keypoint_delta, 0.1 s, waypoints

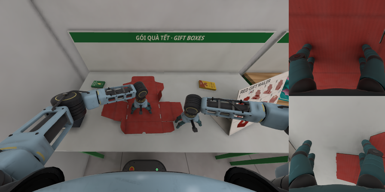R 268 572 235, 25 97 0, -97 25 -2, 112, tips 19 -66 131, 19 66 131, -19 66 131, -19 -66 131. L -23 603 342, 0 100 0, -100 0 -2, 112, tips 18 66 131, 19 -66 131, -19 -66 131, -19 66 131. Base. Head 0 52. Camera 617, 0 79 62, 100 0 0

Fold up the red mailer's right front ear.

R497519501495503501504499501t500500501i500500500m500500500r500500500 L498509500512501500493499499t500496502i500504501m500503501r500494503 B500500500 E495499
